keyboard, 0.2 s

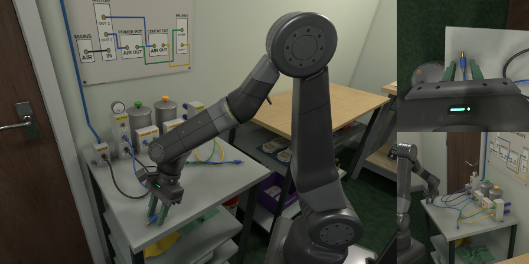R -105 543 463, -26 93 -26, -71 0 71, 35. Camera 1398, 2 48 88, 100 -4 0

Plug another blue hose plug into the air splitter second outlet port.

> x35
